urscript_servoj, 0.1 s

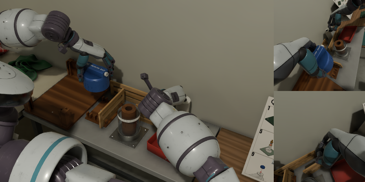R joints 2 89 44 143 49 -67 123, 630 -331 173, 52 49 -70, 68 -73 -1, 5, tips 24 39 133, 27 74 135, 9 56 78. L joints 136 37 -74 123 84 -75 41, 596 -59 230, 0 0 -100, -66 75 0, 93, tips 21 -3 154, 30 -119 156, 5 -115 155. Torso joints 273. Camera -311 -594 983, 73 29 -62, 37 -93 0
servoj([0.0353, 1.5532, 0.7751, 2.4924, 0.8596, -1.1710, 2.1508]) # right
rq_move(244) # right
set_thumb([0.024, 0.039, 0.133]) # right
set_index([0.027, 0.074, 0.135]) # right
set_middle([0.009, 0.056, 0.078]) # right
servoj([2.3744, 0.6379, -1.2921, 2.1435, 1.4727, -1.3113, 0.7170]) # left
rq_move(55) # left
set_thumb([0.021, -0.003, 0.154]) # left
set_index([0.030, -0.119, 0.156]) # left
set_middle([0.005, -0.115, 0.155]) # left
set_torso([0.273])

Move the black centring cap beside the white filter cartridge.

servoj([0.0247, 1.6264, 0.7563, 2.4928, 0.7923, -1.2903, 2.3293]) # right
rq_move(255) # right
set_thumb([0.025, 0.045, 0.131]) # right
set_index([0.028, 0.069, 0.133]) # right
servoj([2.3748, 0.6381, -1.2914, 2.1434, 1.4737, -1.3113, 0.7169]) # left
rq_move(88) # left
set_thumb([0.024, -0.041, 0.150]) # left
set_index([0.030, -0.101, 0.158]) # left
set_middle([0.006, -0.101, 0.154]) # left
